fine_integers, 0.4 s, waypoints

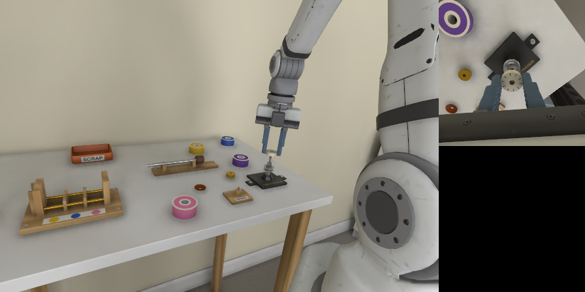R 326 -343 98, 0 0 -100, -95 -30 0, 29. Base. Camera 150 290 324, 45 -83 -34, -86 -50 9
32625,-34343,9789,25358,-18537,-6,2933,0,0,0

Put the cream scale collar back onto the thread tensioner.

32685,-34453,9323,25227,-18744,-67,2348,0,-5,4
